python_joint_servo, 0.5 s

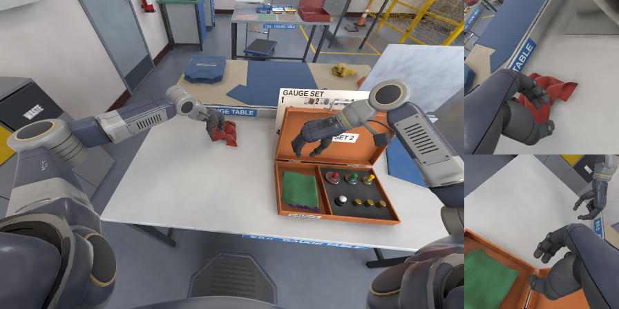R joints 57 75 -69 89 105 -90 -56, 459 -207 188, 0 0 -100, 4 100 0, 26, tips 15 26 124, 24 67 125, 6 67 125, -10 40 66, -21 39 60. L joints 39 84 -92 82 76 -51 13, 595 118 122, 0 0 -100, -84 55 0, 25, tips 15 -27 124, 23 -67 125, 6 -67 126, -10 -40 66, -21 -39 60. Torso joints 553. Base. Head 5 52. Camera 109 6 607, 61 5 -79, 9 -100 0
right.servo_j([0.989, 1.307, -1.199, 1.545, 1.838, -1.572, -0.978])
right.gripper.move(0.026)
right.move_thumb(0.015, 0.026, 0.124)
right.move_index(0.024, 0.067, 0.125)
right.move_middle(0.006, 0.067, 0.125)
right.move_ring(-0.010, 0.040, 0.066)
right.move_little(-0.021, 0.039, 0.060)
left.servo_j([0.676, 1.466, -1.600, 1.426, 1.331, -0.892, 0.227])
left.gripper.move(0.025)
left.move_thumb(0.015, -0.027, 0.124)
left.move_index(0.023, -0.067, 0.125)
left.move_middle(0.006, -0.067, 0.126)
left.move_ring(-0.010, -0.040, 0.066)
left.move_little(-0.021, -0.039, 0.060)
torso.move(0.553)
base.move(0.000, 0.000, 0.000)
head.move(0.088, 0.908)

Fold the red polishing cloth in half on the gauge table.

right.servo_j([0.990, 1.310, -1.196, 1.546, 1.841, -1.574, -0.975])
right.move_index(0.023, 0.068, 0.125)
right.move_ring(-0.010, 0.041, 0.066)
right.move_little(-0.022, 0.040, 0.059)
left.servo_j([0.506, 1.379, -1.621, 1.048, 1.268, -0.795, 0.256])
left.move_thumb(0.015, -0.026, 0.125)
torso.move(0.551)
